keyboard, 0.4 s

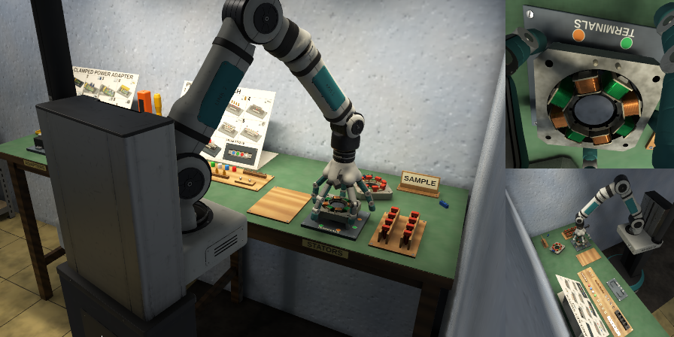R 249 593 1079, 0 100 1, -29 -1 96, 130, tips 0 -73 147, 89 -29 145, 43 59 147, -43 60 147, -90 -29 145. Base. Camera 644, 0 40 92, 100 0 0

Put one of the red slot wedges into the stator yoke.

> d5 r27 s4 e2 x13 thumb 0 5 0 index 19 -6 -13 middle -7 -8 0 ring 6 -8 0 little -19 -6 -14
